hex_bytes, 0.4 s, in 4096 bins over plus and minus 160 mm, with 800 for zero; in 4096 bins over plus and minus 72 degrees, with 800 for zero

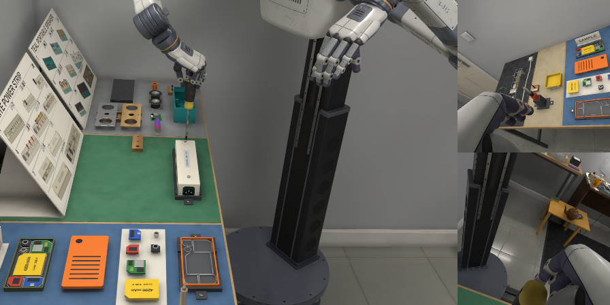R -47 607 1441, 2 98 22, 100 -2 -1, 14, tips 18 26 124, 15 67 125, 6 45 63, -10 43 56, -22 41 51. L 254 381 1035, 0 100 0, 78 0 62, 96, tips 15 12 123, 21 -106 124, 4 -106 125, -13 -107 122, -28 -104 102. Base. Camera 846, 5 49 87, 100 -10 0

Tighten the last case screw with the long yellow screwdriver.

7F980780185180969CFE77EB80180A800800800800800800800800800800800800800800800800800800000800800800800800800800800800800800800800800800800800800
